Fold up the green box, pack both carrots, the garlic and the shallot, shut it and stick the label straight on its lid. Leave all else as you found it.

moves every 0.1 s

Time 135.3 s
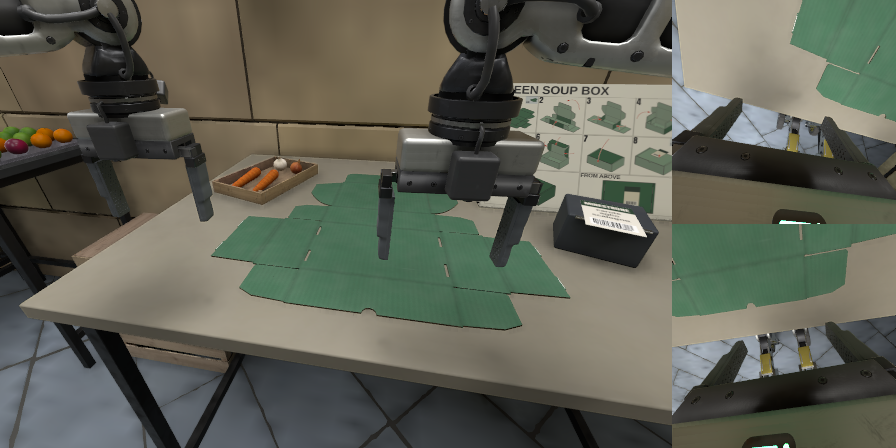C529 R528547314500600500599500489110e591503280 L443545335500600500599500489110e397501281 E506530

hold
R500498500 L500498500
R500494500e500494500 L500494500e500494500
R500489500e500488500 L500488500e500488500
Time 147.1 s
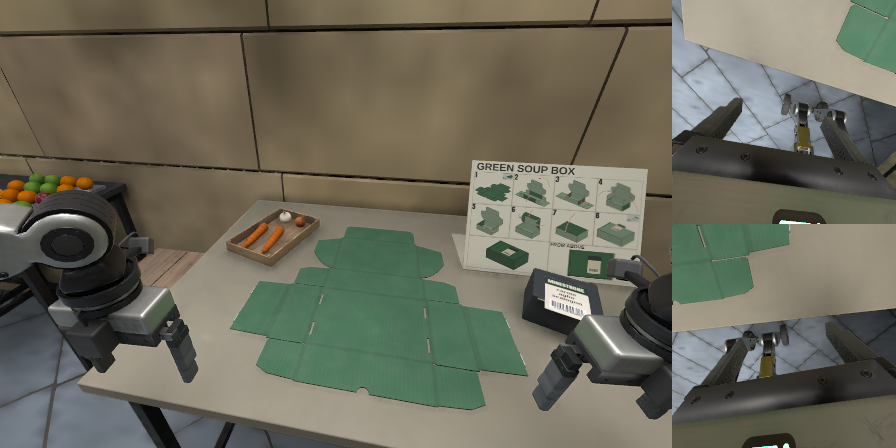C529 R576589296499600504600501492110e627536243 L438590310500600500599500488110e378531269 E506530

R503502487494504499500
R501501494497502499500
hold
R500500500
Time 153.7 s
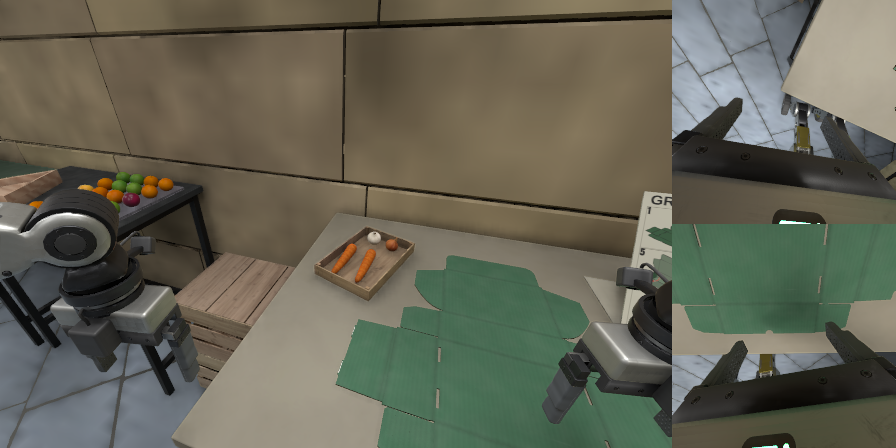C530 R577590294500600500599500488110e628536242 L438590310500600500599500488110e379531269 E506530

B501500426
B501500430
B501500435
B501500441
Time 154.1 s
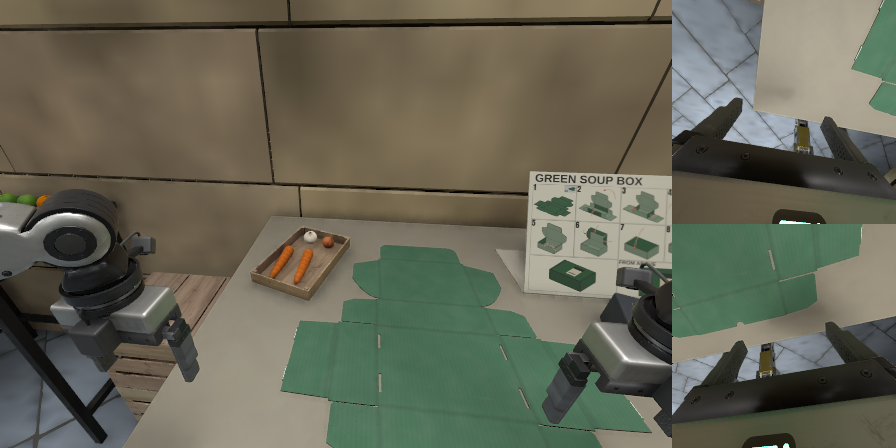C530 R577590294500600500599500488110e628536242 L438590310500600500599500488110e379531269 E506530

B501500447
B501500453
L499500500 B501500459
R499500500 B501500467
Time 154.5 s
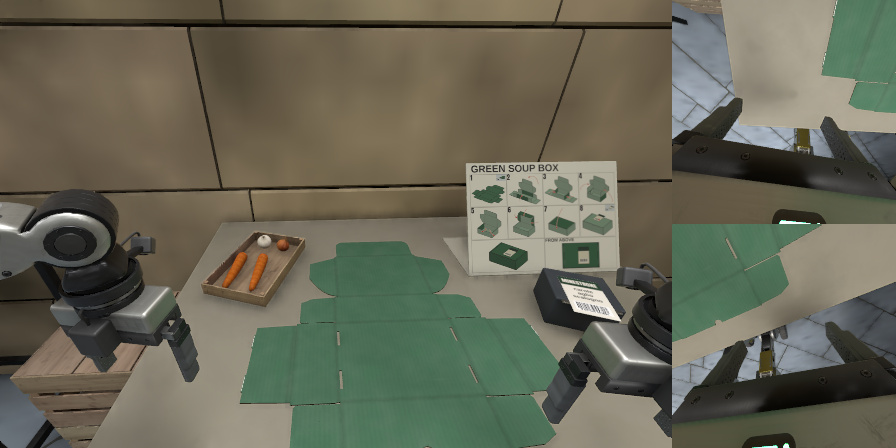C529 R577590294500600500599500488110e628536242 L438590310500600500599500488110e378531269 E506530

B500500475
R499500501500499500500 B500500482
L499500499 B500500490
hold
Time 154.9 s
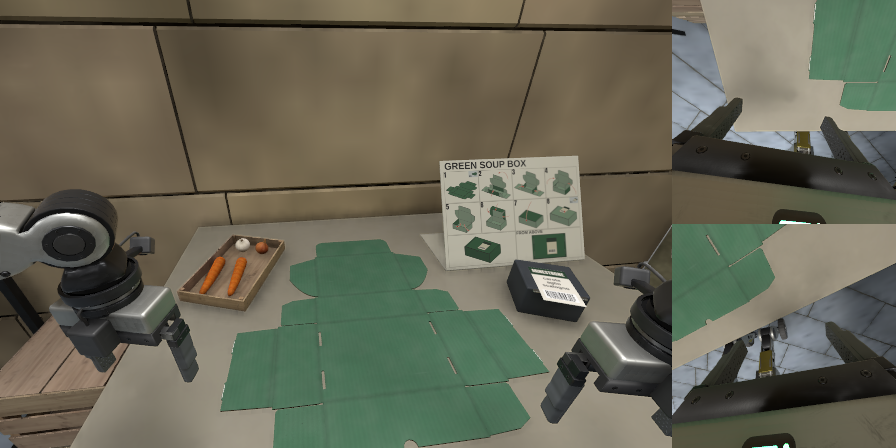C529 R577590294500600500599500489110e628536242 L438590310500600500599500488110e378531269 E506530

hold
hold
hold
E500501
E505515
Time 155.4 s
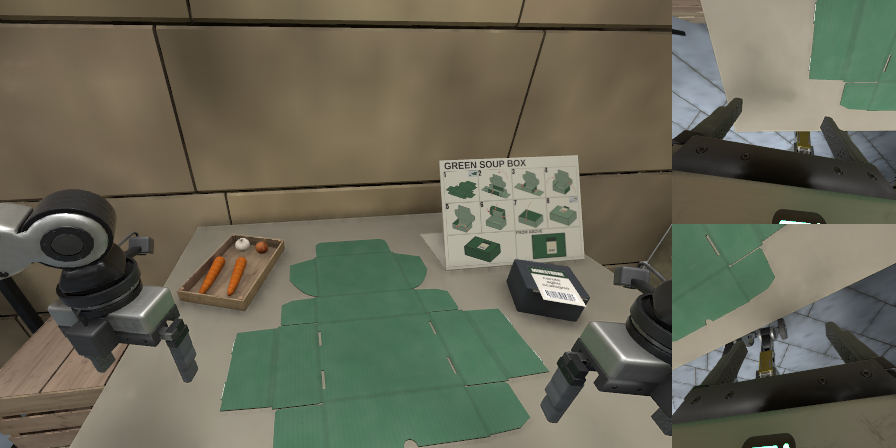C530 R577590294500600500599500489110e628536242 L438590310500600500599500488110e378531269 E506530

E512539
E518560
E518563
E513545
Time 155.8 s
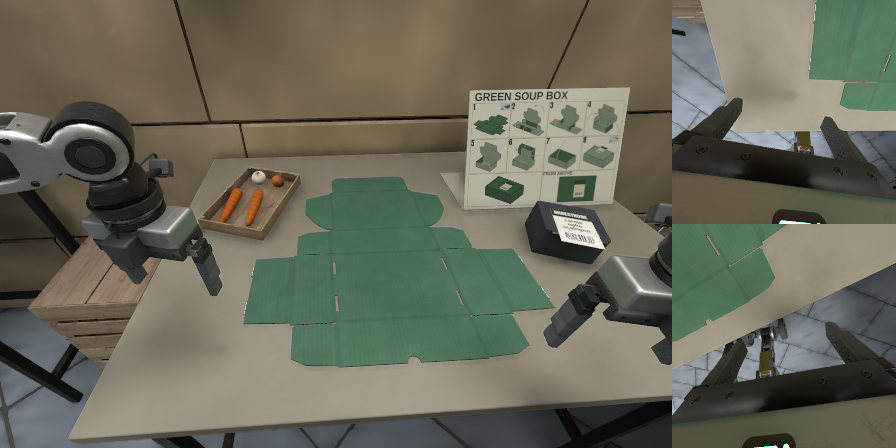C543 R581585291500600500598500482110e628531236 L443585316500600500598500482110e381526279 E510543

hold
hold
hold
hold
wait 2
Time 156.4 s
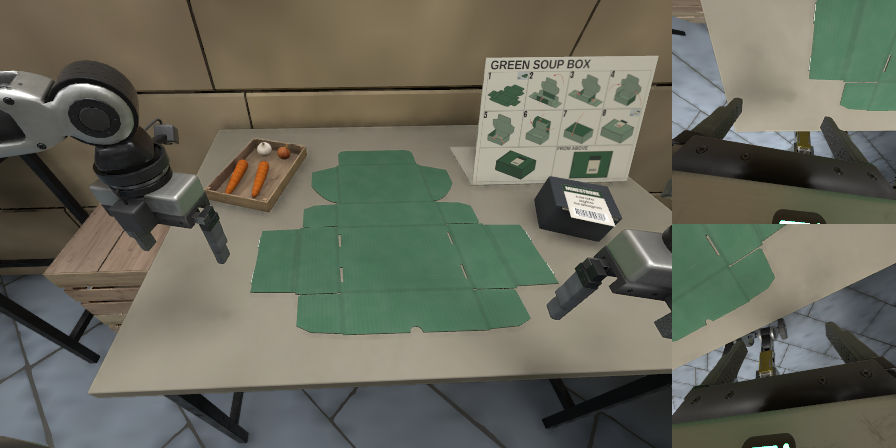C546 R582584290500600500598500481110e628530234 L445584317500600500598500480110e382525281 E511546

R500516514500497501460 L516512499500498499460
R500531527500494502460 L531525499500495498460
R501538533500493503460 L538531499499494498460
R501537533500492503468 L537530498500494498466
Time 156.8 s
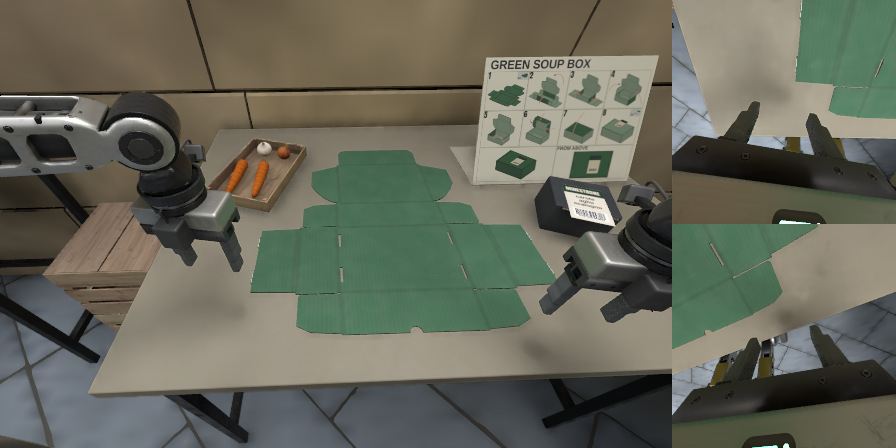C546 R582594299497600500599502488066e627533241 L455592317502600499599498486066e388526290 E511546

R501537532501492503500 L536529497500494498500
R501537532501493503500 L537529498500494498500e528508528
R501537533501493502500 L537529499500494497500e530510527
R500534530501493502500 L537529499500494497500
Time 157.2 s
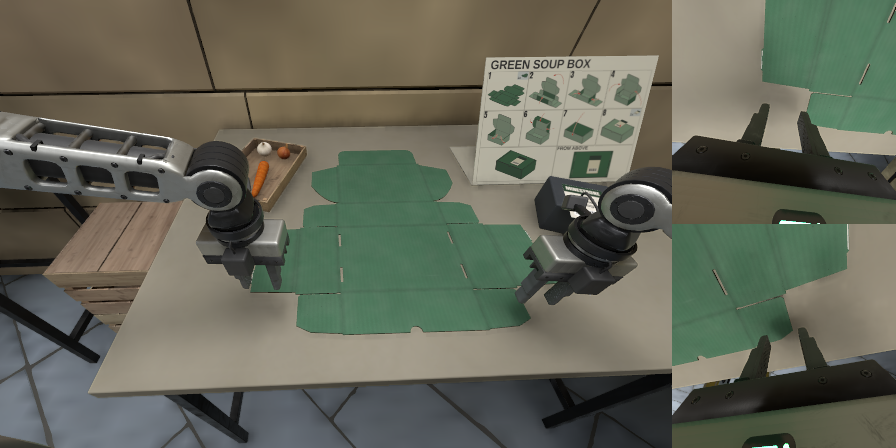C546 R583610313493600500600507499040e622539253 L472605316505600500600495495040e401530303 E511546

R500521519 L536529498500494498500
R500507507 L534527498500494498500
R500500501500499500500 L521516499
L507505500
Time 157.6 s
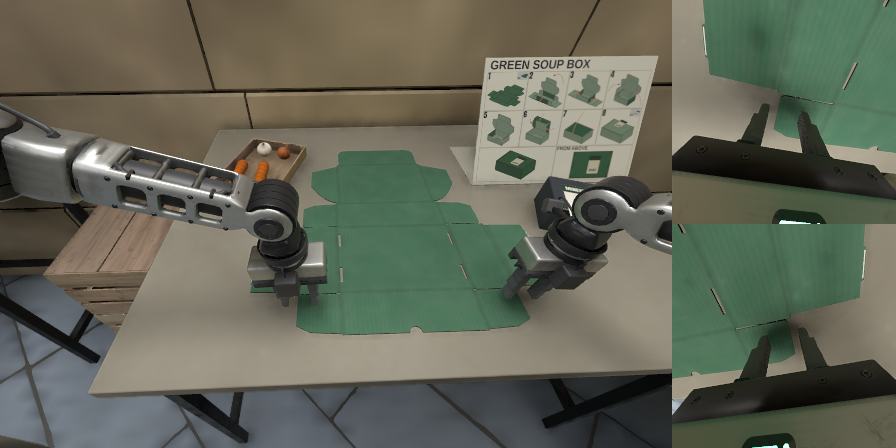C546 R583616318492600500600508503040e620542257 L485616315507600500600493503040e413537310 E511546

hold
hold
hold
hold
R497507500 L502507500
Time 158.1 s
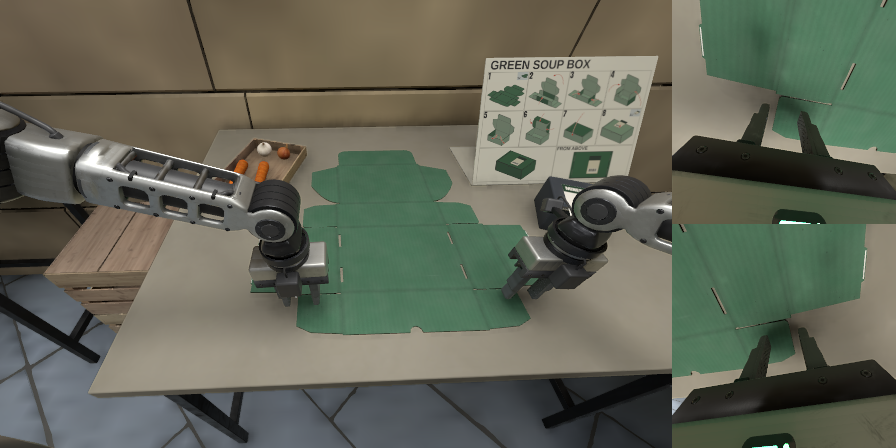C546 R583616318492600500600508503040e620542257 L485616315508600500600492503040e413537310 E511546

R494513501501501500500 L504513500500499499500
R491511501 L507511500
R490503500500500500500 L510503501
R492498500e499497503 L509499501
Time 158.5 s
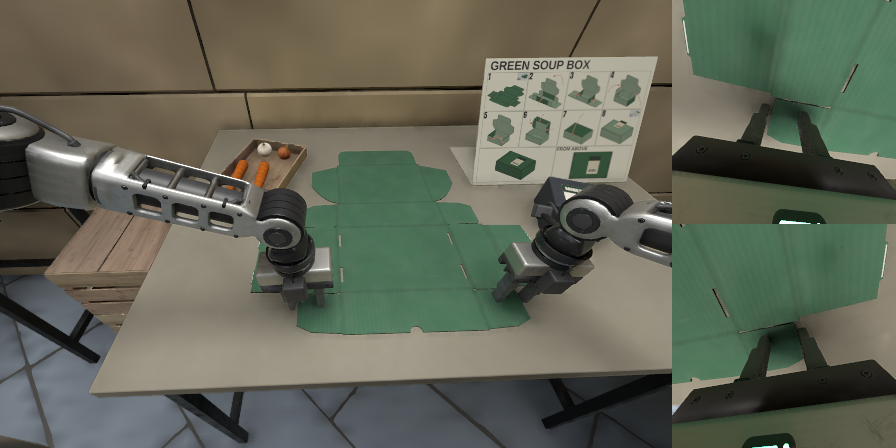C546 R580619318493600500600507503040e619544259 L488619316508600500600492504041e416539311 E511546

R496496499e500495502 L504496500500501499500
R491496493500502501500 L498496499501503499500
R485498486500504501500 L491497498501504499500
R478499479500506501500 L485499498500506498500e484494493
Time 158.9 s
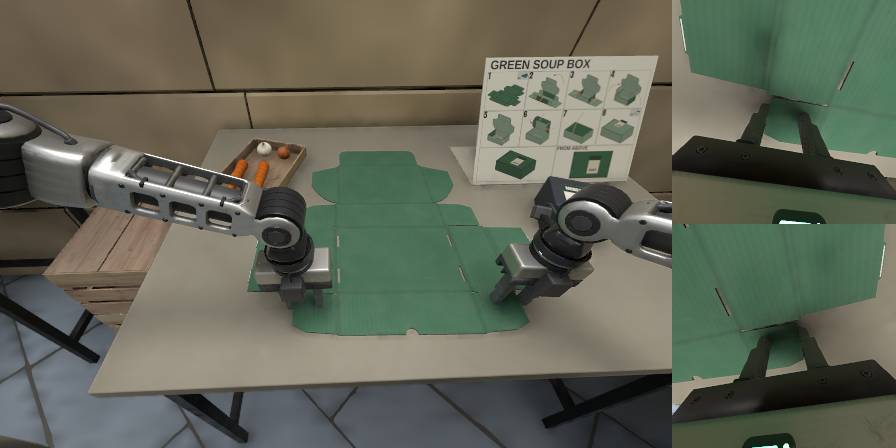C546 R577618315493600500600507499041e619542258 L485618315507600500600493501042e414538310 E511546

R473500474500507502500 L480499498500508498500
R469500470500508502500 L477498497500509499500
R466500468500509501500 L475499497500509499500
R467500469500509501500 L477499498500509498500
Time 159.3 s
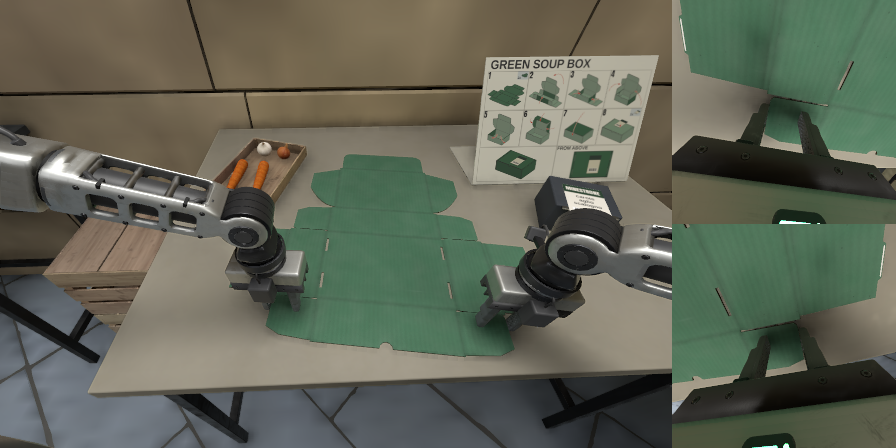C546 R566618303494600502599506487041e620544255 L475618314507600499599493489042e405536305 E511546

R471500474500507502500 L481499498500508498500
R482500485 L490499498500505499500
R491499495499501502500
hold
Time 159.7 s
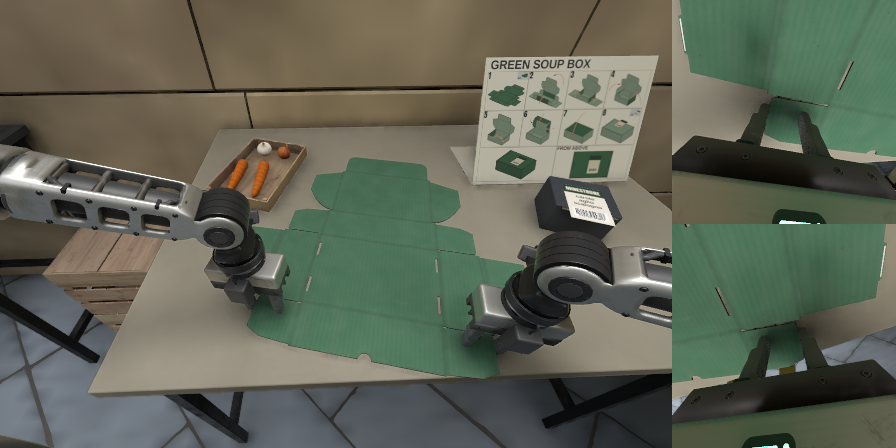C546 R559618296493600502598507481041e620545255 L469618314507600499598493481042e400535301 E511546

hold
R496491501500500501500 L504491500
R494483502e500490504 L505482501
R490476503 L509475500
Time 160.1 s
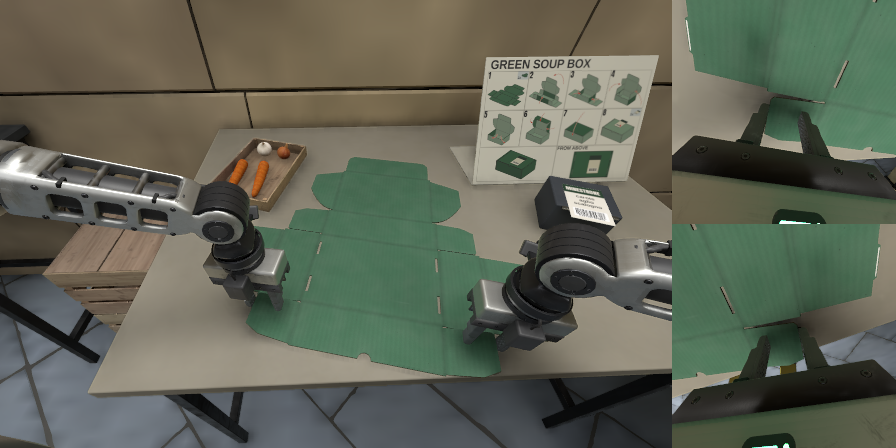C546 R558615297494600501598506480041e620543256 L469615314507600499598493481042e399534301 E511546

R487475503501500503500 L512474499500500497500
R493481501502500507500 L507481499499501493500
R502491500502500511500 L499491500498501489500
R508507498502500511500 L492506501498500489500
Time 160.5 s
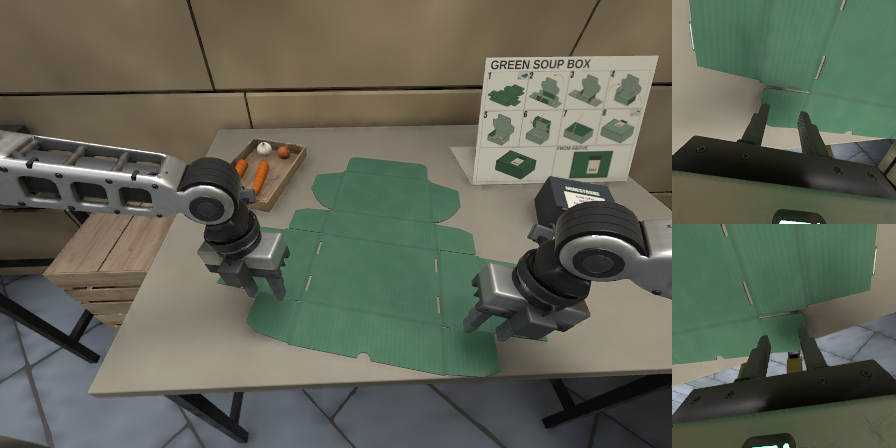C546 R556607297485599503597515480040e622541253 L471607314515599497597484481040e396532298 E511546

R511519498502500509500 L489519502498500491500
R512525498502500508500 L488525503498500492500e489509487
R510523499502500508500 L490524502499500492500e491506489
R500513500501500507500 L500513500499500494500
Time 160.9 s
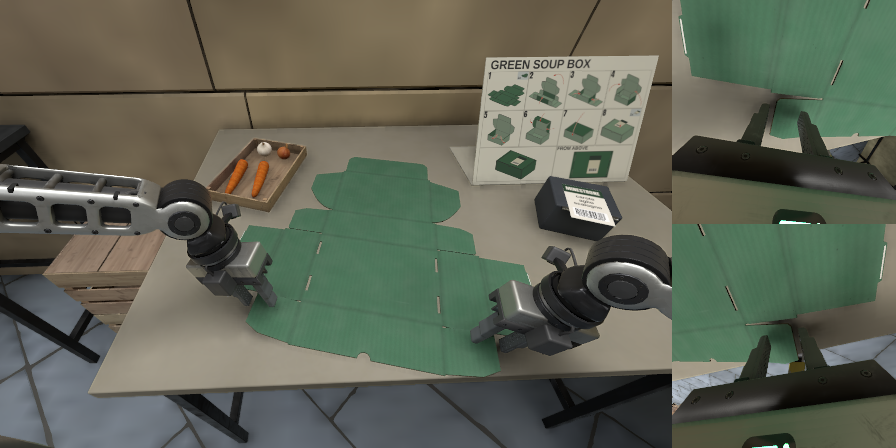C546 R561616296473596506594528481040e625543244 L467617314528596495594471481040e390535292 E511546

R491501501501500506500 L509501498499500495500
R489486502502500506500 L512486498499500493500
R490474502502500507500 L511474498498500492500
R483467504502500507500 L516467497499500492500
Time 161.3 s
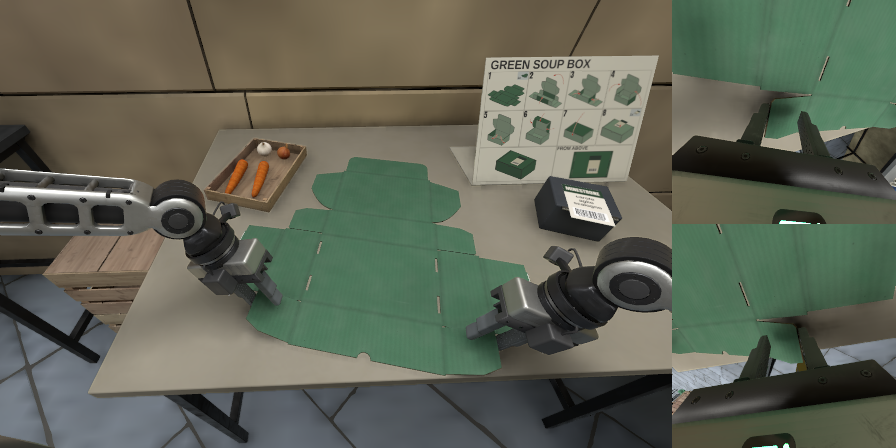C546 R557612297463593508591537482040e626543242 L470612314537593493591462482041e388535290 E511546

R474469505501500506500 L525468495499500494500
R463475507500500505500 L537475493499500496500
R455484509e486501536 L546484491
R451498510 L549498491
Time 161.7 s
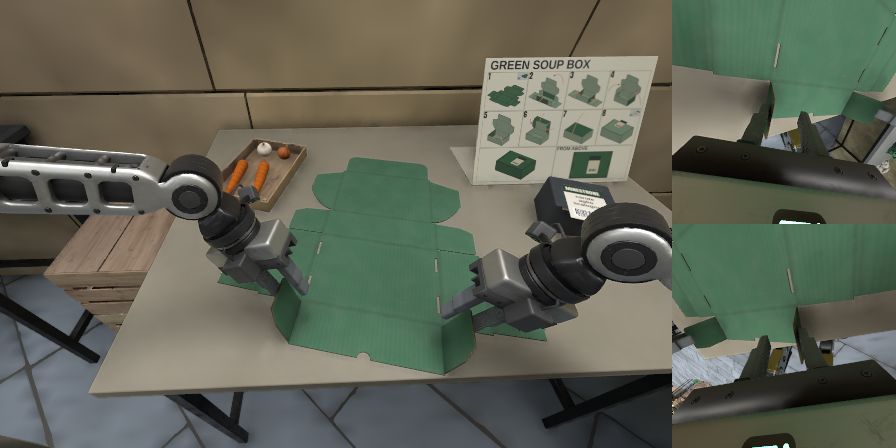C546 R542601300457590509588543482040e622542251 L485601311543590492588456483041e394533297 E511546

R452512510 L547512491e539504532
R461528508 L539527492
R471536506501500501500 L529536494500500499500
R484528503 L516528497
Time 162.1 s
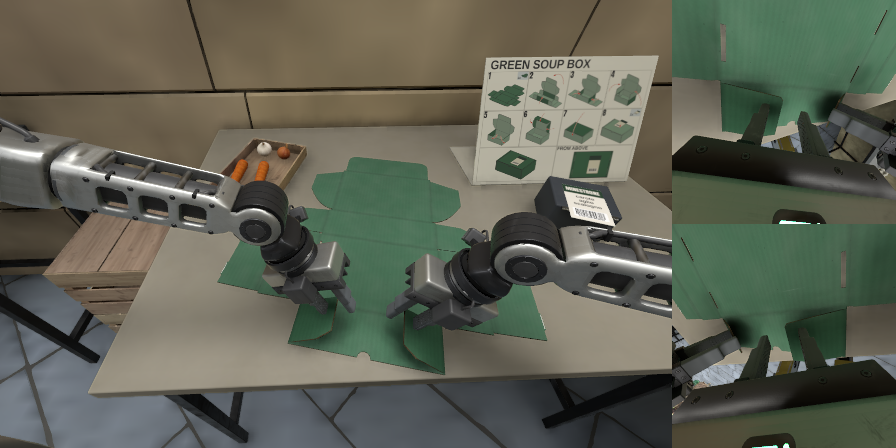C546 R525611303457590509588544482040e612550266 L502611307543590492588456483041e410538308 E511546

R495514501 L505514499
hold
R502500501500500499500 L498500502
R510486508499500496500 L494486512500500503500
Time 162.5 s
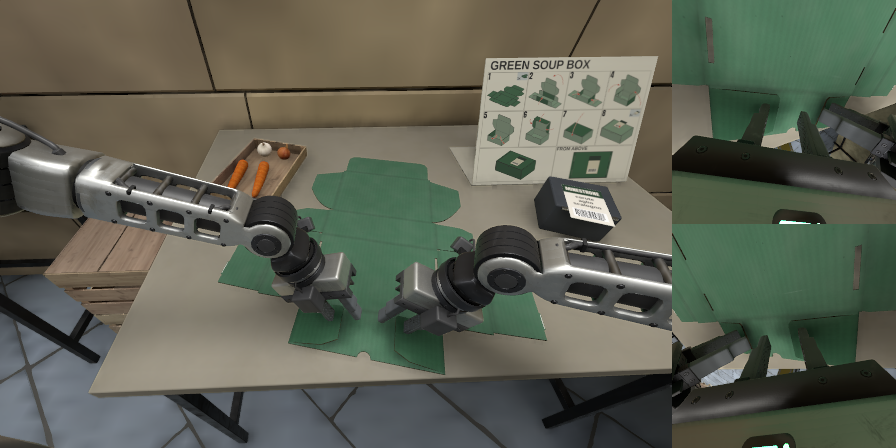C546 R524614304457590509588544482039e611552267 L504614307543590492588456483040e412540309 E511546

R520472518499500494500 L488473525501500507500
R528477530498500493500e501478507 L486477538502500508500
R533492539498500492500e496484510 L485491548502500508500
R536502541498500491500 L482503552501500508500
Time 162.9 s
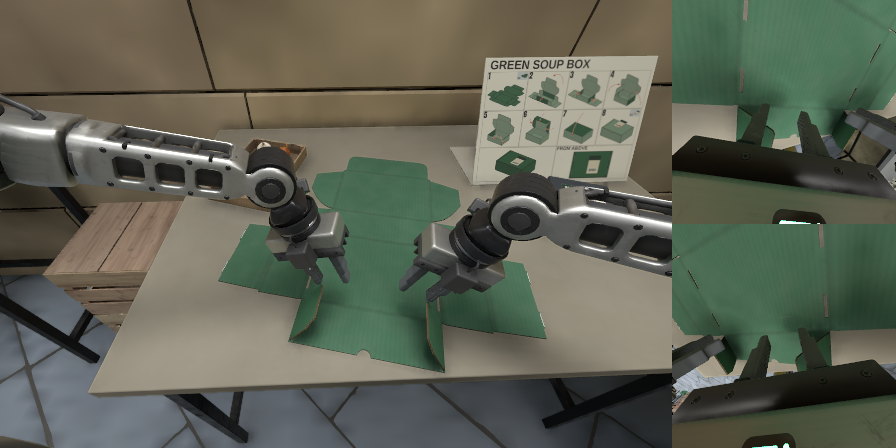C546 R535606316467594507592534481040e611544270 L498606323533594494592466482040e412534310 E511546

R538507538498500492500 L479507550501500508500e510496505
R540510535499500492500 L476510547502500509500
R541512534499500491500 L475512547502500509500
R542512534499500491500 L474514547502500508500
